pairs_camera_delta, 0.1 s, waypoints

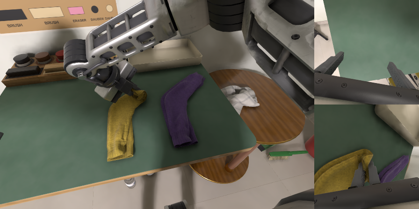R -72 -43 494, 39 23 89, 56 -83 -3, 11. L -378 55 302, 4 46 89, 99 12 -10, 110. Base. Head -15 48. Camera 1150, 0 -67 -74

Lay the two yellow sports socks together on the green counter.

R: position x=-2 y=+1 z=-2 rotation rx=+2.5 ry=+2.1 rz=-1.9 grip=-1 | L: position x=+0 y=+0 z=+0 rotation rx=-0.1 ry=+0.2 rz=-0.3 | base forward=+0 left=+0 turn_left=+0.0 | head pan=-0.7 tilt=-0.3
